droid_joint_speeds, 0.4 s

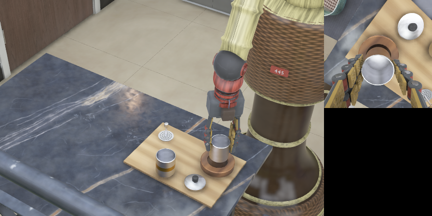R joints 5 30 38 86 0 25 -40, 579 -47 98, -1 0 -100, 57 -82 -1, 54. Torso joints 288. Camera 1637 291 1167, -68 -34 -65, -46 89 2

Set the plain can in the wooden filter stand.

[0.00, 0.00, 0.00, 0.01, 0.00, -0.01, 0.00, 0.66, 0.000]
